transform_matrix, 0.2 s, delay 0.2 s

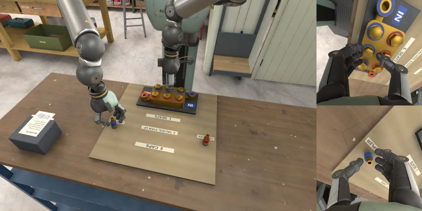R 596 -160 61, -9 7 -99, -78 62 11, 29, tips 0 -24 145, 23 22 146, 0 22 147, -23 21 146. L 368 25 88, 1 -2 -100, 96 27 0, 33, tips 0 26 145, 23 -24 146, 0 -25 147, -23 -24 146. Base. Camera 1013 140 618, -68 -18 -71, -24 97 -2
right matrix: -0.625 -0.776 -0.086 0.596 -0.781 0.621 0.066 -0.160 0.002 0.108 -0.994 0.061; gripper: 0.029; thumb: 0.000 -0.024 0.145; index: 0.023 0.022 0.146; middle: 0.000 0.022 0.147; ring: -0.023 0.021 0.146
left matrix: -0.269 0.963 0.009 0.368 0.963 0.269 -0.017 0.025 -0.019 0.004 -1.000 0.088; gripper: 0.033; thumb: 0.000 0.026 0.145; index: 0.023 -0.024 0.146; middle: 0.000 -0.025 0.147; ring: -0.023 -0.024 0.146
base: 0.000 0.000 0.000

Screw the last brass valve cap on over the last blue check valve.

right matrix: -0.624 -0.776 -0.086 0.596 -0.781 0.621 0.065 -0.160 0.003 0.108 -0.994 0.061; gripper: 0.028; ring: -0.023 0.021 0.147
left matrix: -0.904 0.427 0.007 0.368 0.427 0.904 -0.010 0.025 -0.010 -0.006 -1.000 0.084; gripper: 0.032
